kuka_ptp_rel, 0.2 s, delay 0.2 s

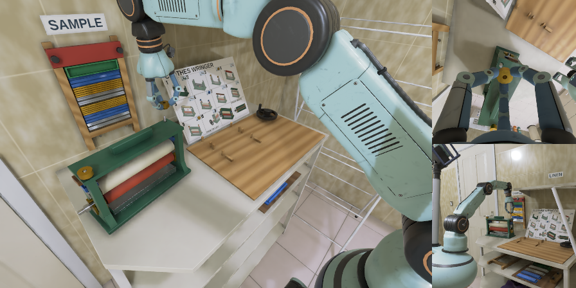R joints -12 39 45 -8 88 -167, 614 99 255, 3 -11 -99, -100 2 -3, 23, tips 0 -18 146, 18 10 146, -16 9 146. Torso joints 266. Base. Camera 102 371 524, 57 -56 -60, -68 -73 3

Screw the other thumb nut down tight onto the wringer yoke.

PTP_REL {A1 -0.06, A2 0.12, A3 0.06, A4 -0.18, A5 -0.36, A6 0.05}
GRIP(7.7)
